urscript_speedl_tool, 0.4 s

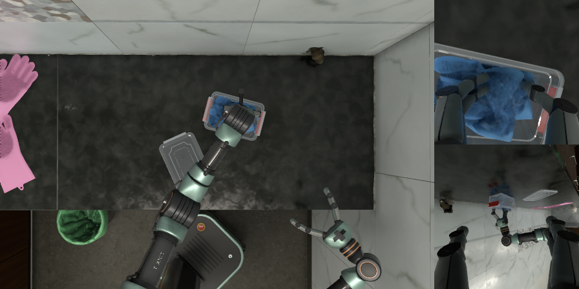R 316 1025 -201, -63 36 69, -74 0 -67, 126, tips 0 -76 146, 12 74 147, -12 73 147. L 101 1134 125, 12 97 21, 99 -10 -10, 57, tips 0 37 144, 12 -37 145, -12 -38 146. Camera 1198, 1 100 0, 100 -1 0

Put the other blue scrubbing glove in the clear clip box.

speedl(in_tool([0.000, 0.000, 0.000, 0.00, 0.00, 0.00]), a=5) # right
rq_move(0) # right
set_thumb([0.000, 0.000, 0.000]) # right
set_index([0.000, 0.000, 0.000]) # right
set_middle([0.000, 0.000, 0.000]) # right
speedl(in_tool([0.008, 0.001, -0.028, 0.00, 0.00, 0.00]), a=5) # left
rq_move(109) # left
set_thumb([0.000, 0.002, 0.001]) # left
set_index([0.000, 0.005, 0.002]) # left
set_middle([0.000, 0.007, 0.002]) # left
